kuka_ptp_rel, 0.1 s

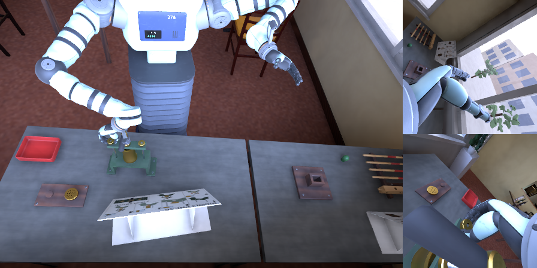R joints 68 46 -81 97 125 -142 -135, 420 -243 235, 0 0 -100, -24 -97 0, 20, tips 13 22 104, 20 54 105, 5 55 105. L joints -13 116 17 138 38 -78 -118, 457 362 617, 94 -28 17, -33 -88 35, 81, tips 13 10 103, 18 -89 104, 3 -89 105. Torso joints 375. Base. Camera 954 -74 1094, -52 21 -83, 18 98 13

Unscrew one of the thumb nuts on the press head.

R: PTP_REL {A1 -2.58, A2 0.76, A3 2.13, A4 3.19, A5 -5.30, A6 -1.02, A7 -5.86}
R: GRIP(4.6)
L: PTP_REL {A1 0.03, A2 -0.05, A3 0.00, A4 0.01, A5 0.01, A6 -0.01, A7 -0.05}
